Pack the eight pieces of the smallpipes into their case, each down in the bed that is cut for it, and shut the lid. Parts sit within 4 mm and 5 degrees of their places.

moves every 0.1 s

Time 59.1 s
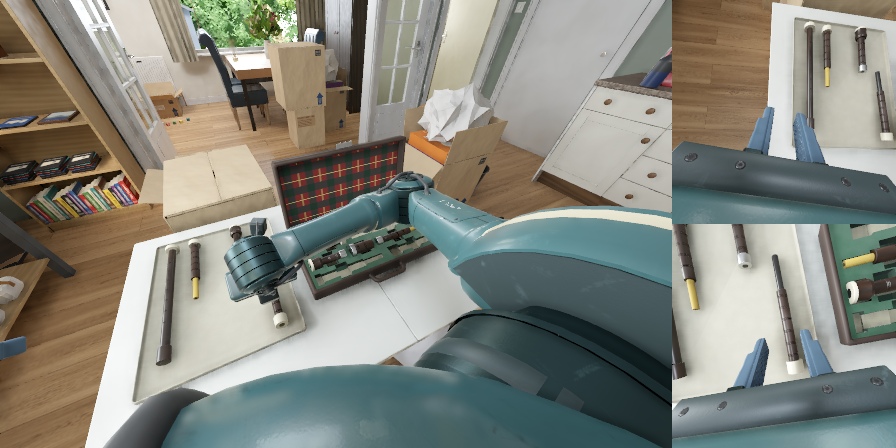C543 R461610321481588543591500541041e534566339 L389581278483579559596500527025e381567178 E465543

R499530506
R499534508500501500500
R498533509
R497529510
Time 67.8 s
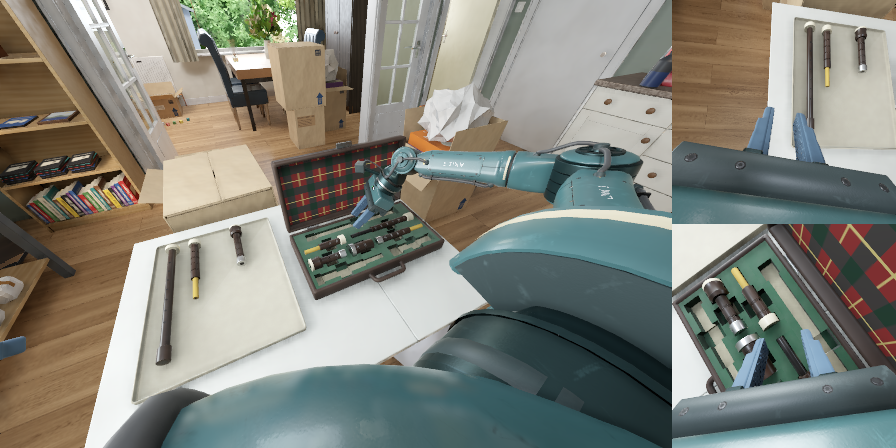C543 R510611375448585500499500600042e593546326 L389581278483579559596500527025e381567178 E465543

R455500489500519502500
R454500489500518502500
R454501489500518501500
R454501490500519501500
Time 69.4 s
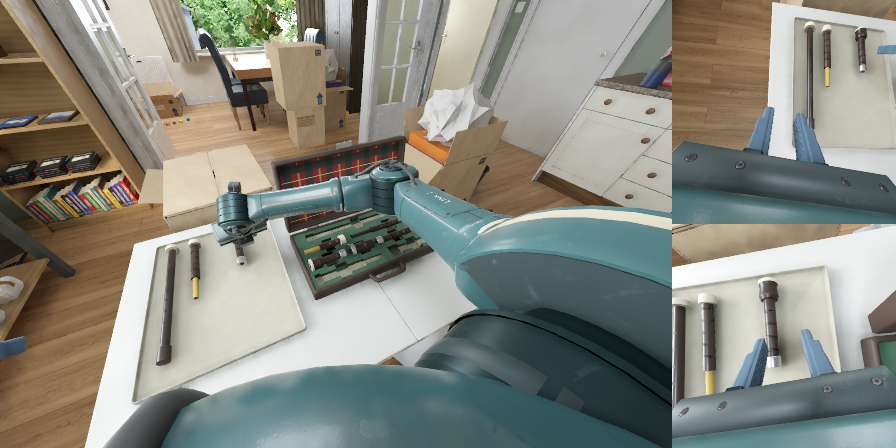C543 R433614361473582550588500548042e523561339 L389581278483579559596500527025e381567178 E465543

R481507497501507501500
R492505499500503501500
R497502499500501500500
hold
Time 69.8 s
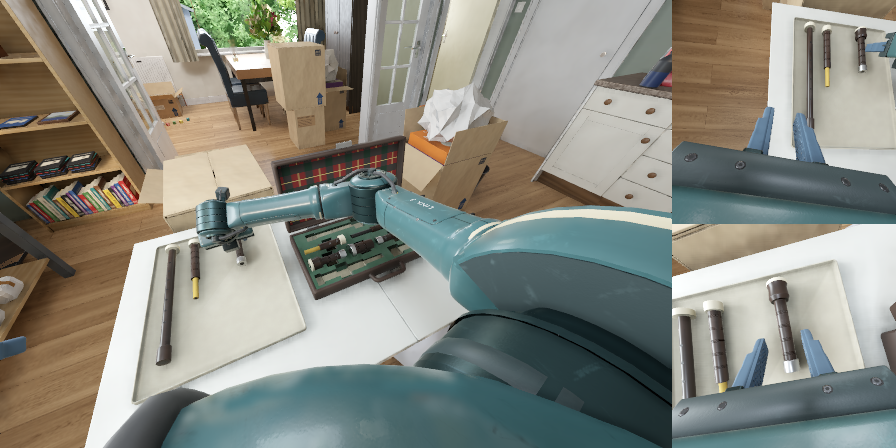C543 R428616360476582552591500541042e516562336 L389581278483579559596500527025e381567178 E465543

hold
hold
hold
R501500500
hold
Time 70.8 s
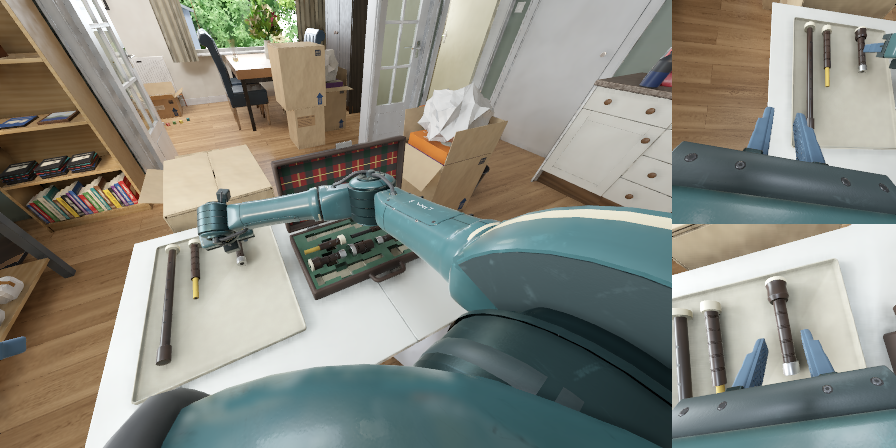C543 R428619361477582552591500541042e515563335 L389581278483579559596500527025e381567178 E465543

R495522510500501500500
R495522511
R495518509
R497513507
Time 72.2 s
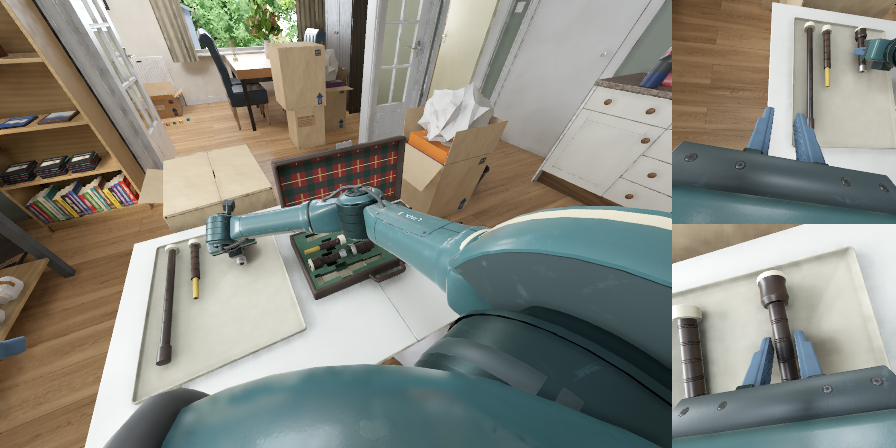C543 R425630367477582552592500540023e511568331 L389581278483579559596500527025e381567178 E465543

hold
hold
R500498500
R500491500
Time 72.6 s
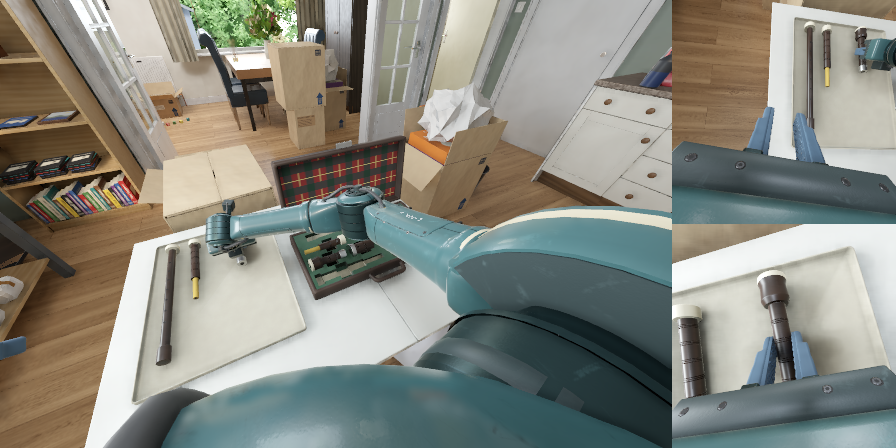C543 R425630367477582552592500540020e511568331 L389581278483579559596500527025e381567178 E465543

R501480500500500500504
R503467499500499500500
R507458497500496500500
R518462492500491500500e530480518
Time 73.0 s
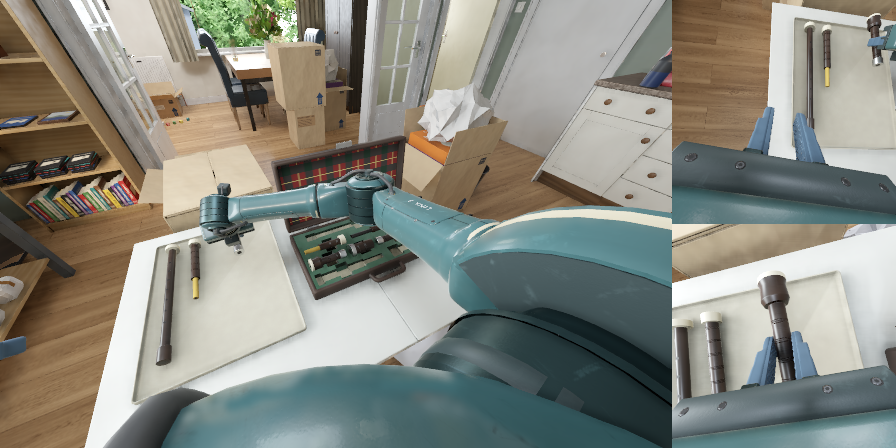C543 R428615366474582551590500544020e515562335 L389581278483579559596500527025e381567178 E465543

R530473488499485500500
R539487487499482499500
R542495487499481499500
R545500489499481500500
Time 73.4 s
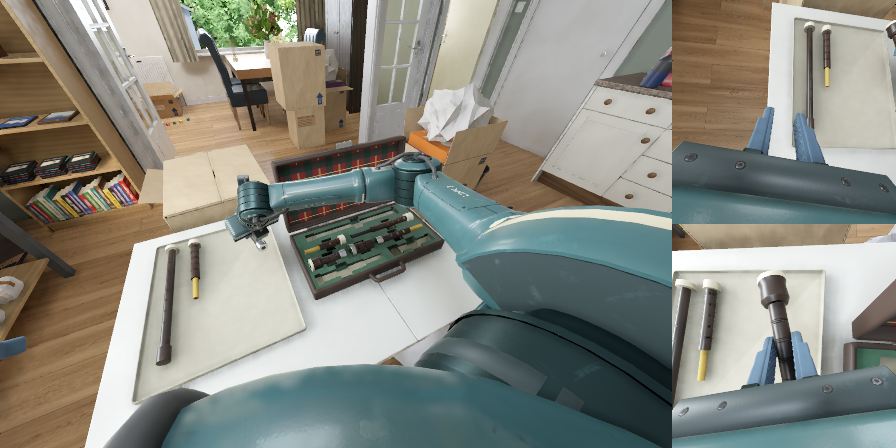C543 R444609360463582543575500566020e536557342 L389581278483579559596500527025e381567178 E465543

R548501491499481500500
R551501493499481499500
R552501495499481499500
R554501497499481500500
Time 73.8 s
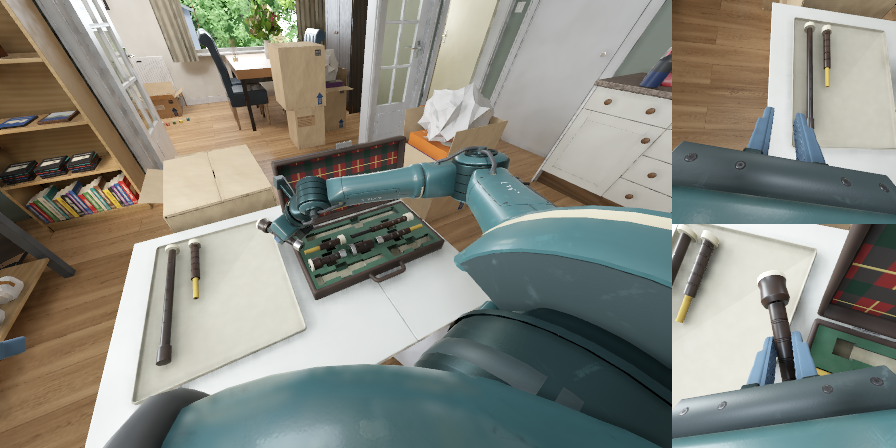C543 R462610358454583532557500582020e562554341 L389581278483579559596500527025e381567178 E465543

R554501499499481500500
R555501500500482500500
R555500502500483500500
R554500503500483500500
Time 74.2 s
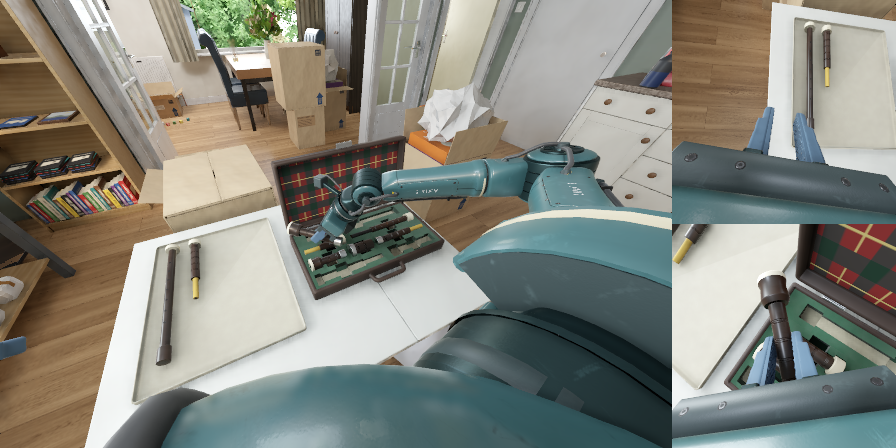C543 R489610359447583517530500595020e586548331 L389581278483579559596500527025e381567178 E465543

R554500504500483499500
R554501506500483499500
R555500506500483499500
R555500506500483500500
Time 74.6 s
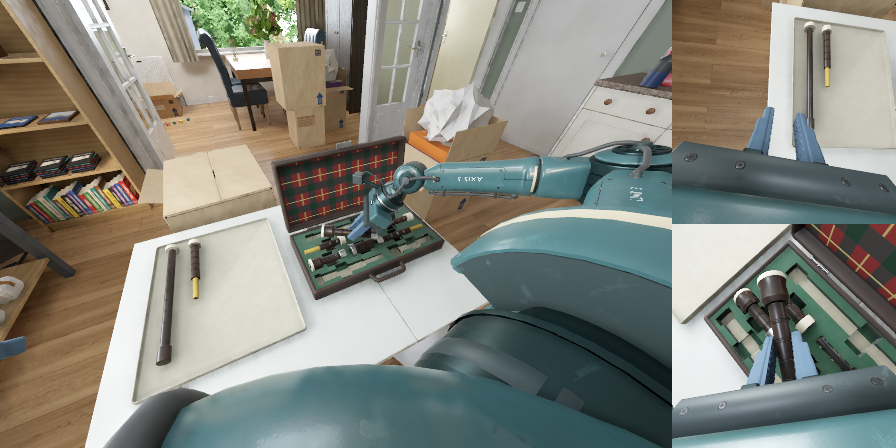C543 R512610361446584503506500600020e600543320 L389581278483579559596500527025e381567178 E465543

R555500506500482500500
R554500507500482499500
R554501507500482499500
R555502507500482499500
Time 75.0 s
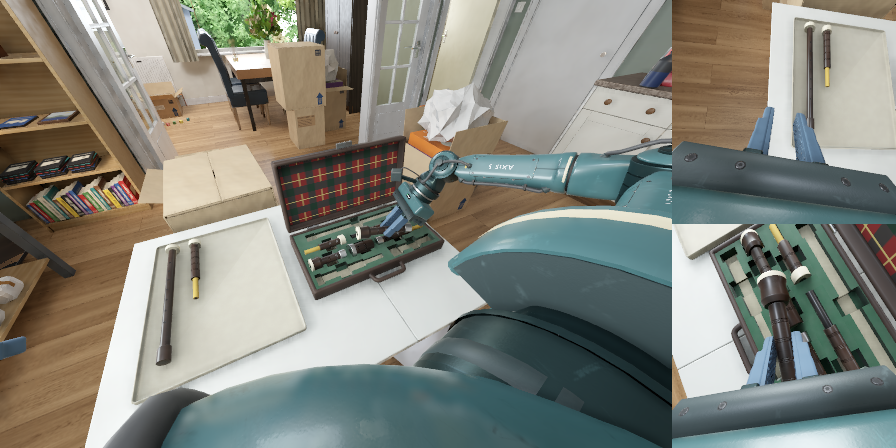C543 R533610363447584491483500599020e606539313 L389581278483579559596500527025e381567178 E465543

R554504507501482500500
R548513506501484500500
R539522504500487499500
R524523503500492499500
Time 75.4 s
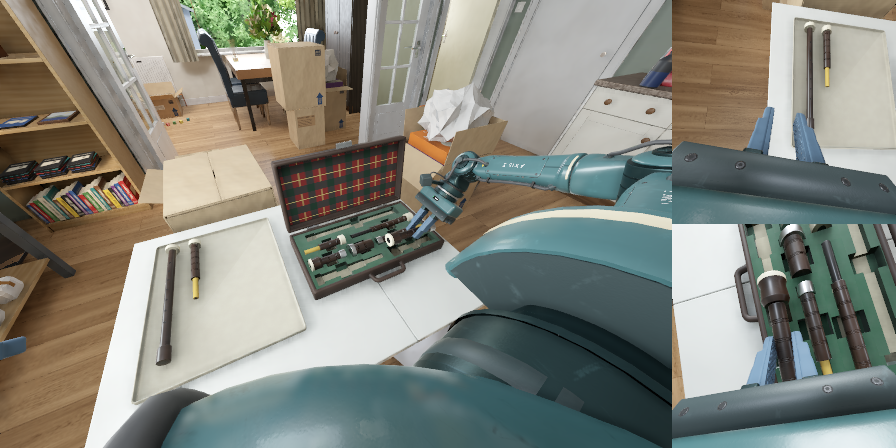C543 R554616366450584478460500592020e606540313 L389581278483579559596500527025e381567178 E465543

R512520502500496499500
R503512500
R501504500
hold
hold
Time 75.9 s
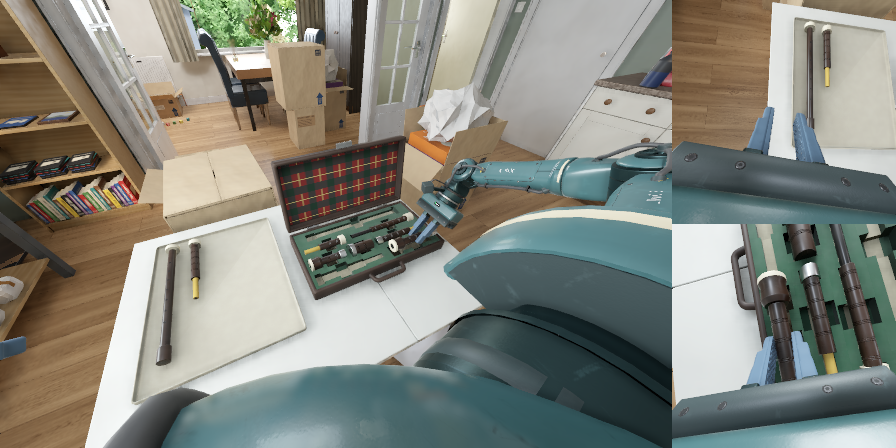C543 R556620366451584477458500591020e605541314 L389581278483579559596500527025e381567178 E465543

hold
R500502501
R500504501
R500506500
R500506500
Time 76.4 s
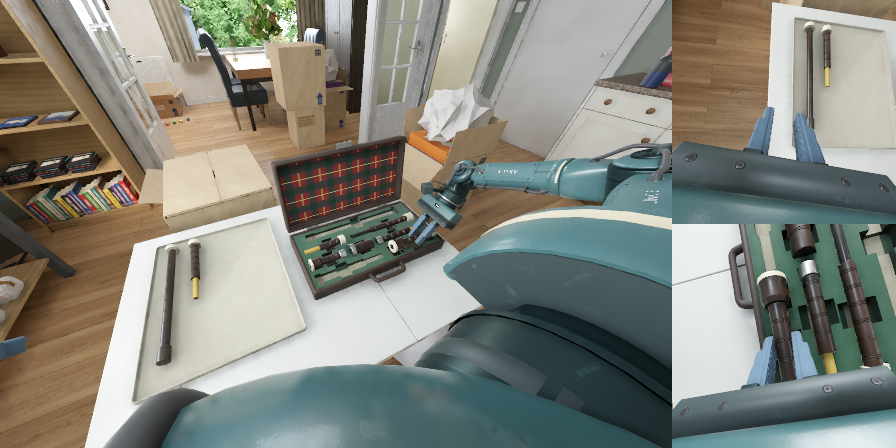C543 R556622366451584477458500591020e604542315 L389581278483579559596500527025e381567178 E465543

R500506500
R500505500
R500505500
R500506500
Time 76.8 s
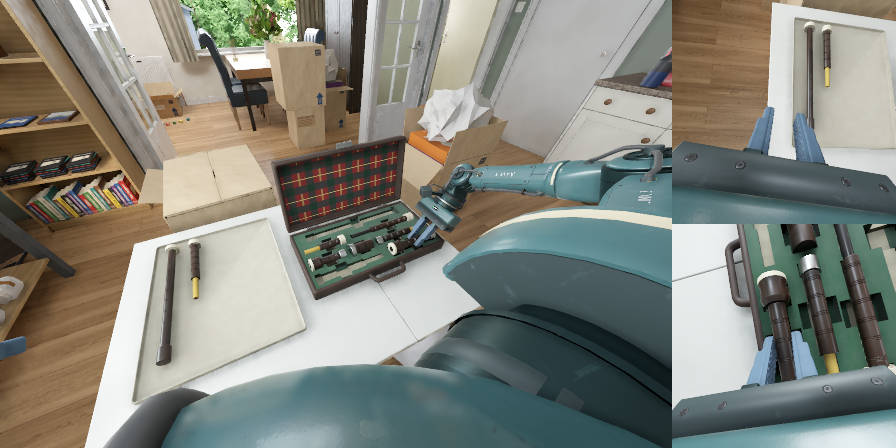C543 R556624366451584477458500591020e604542316 L389581278483579559596500527025e381567178 E465543

R500506500
R500505500
R500503500
hold
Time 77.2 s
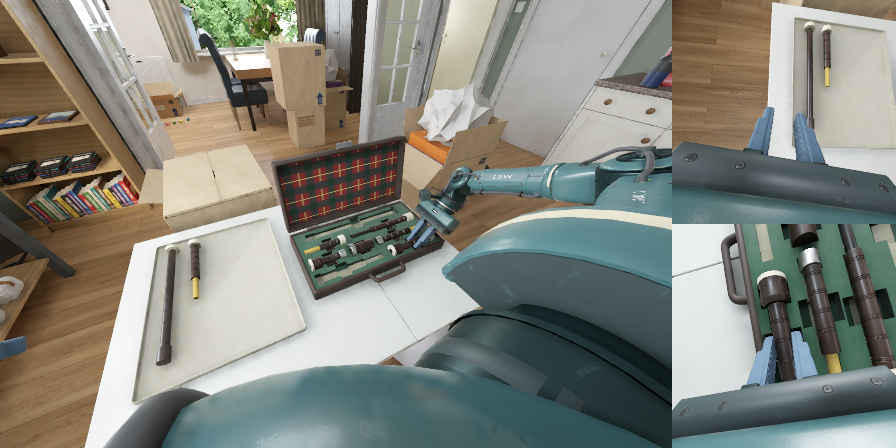C543 R556626366451584477458500591020e603543317 L389581278483579559596500527025e381567178 E465543

hold
hold
R500500500500500500514
R500500500500500500505
hold
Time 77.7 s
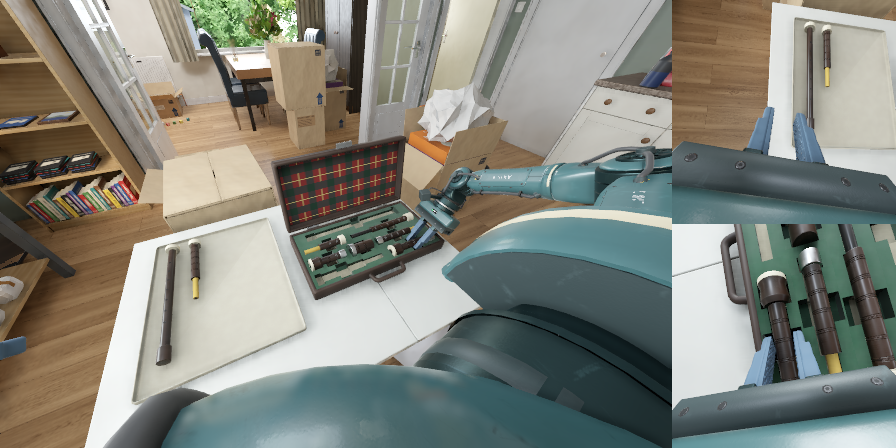C543 R556626366451584477458500591025e603543317 L389581278483579559596500527025e381567178 E465543

hold
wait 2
R499491500
R498481500500500500518
R491469501500503500500
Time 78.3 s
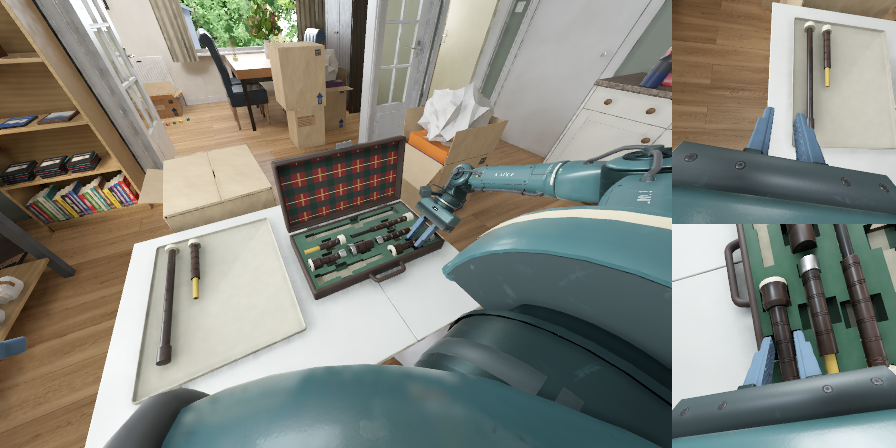C543 R556623366451584477458500591026e604542315 L389581278483579559596500527025e381567178 E465543

R482464502500506500500
R467470503500511501500
R454482504500516501500
R446491504500518501500
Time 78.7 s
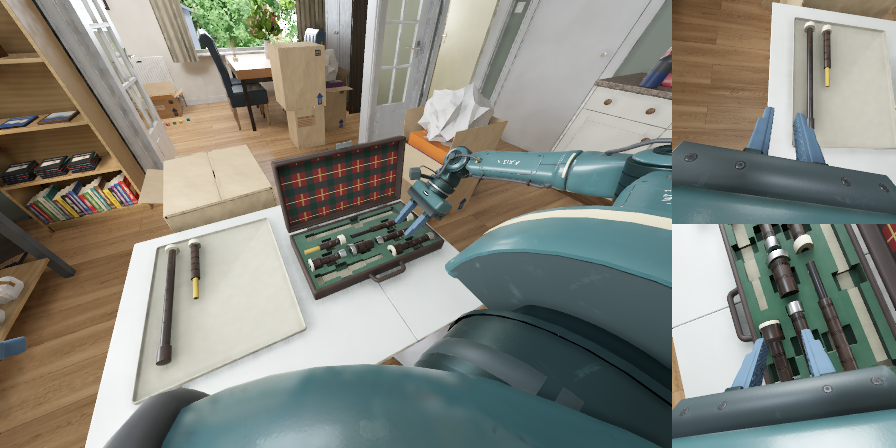C543 R543611368448584485473500596043e606540313 L389581278483579559596500527025e381567178 E465543

R445496503500518501500
R445498502500519501500
R445498501500519501500
R446497500500518501500
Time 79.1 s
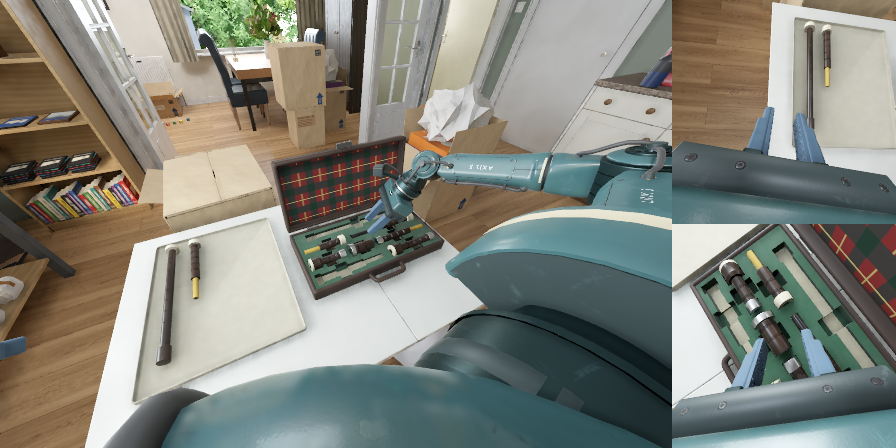C543 R522610368446584498496500600043e601543318 L389581278483579559596500527025e381567178 E465543

R446497499500518501500
R446497498500518501500
R447498497500518501500e473507523
R447498497500519501500e466508525
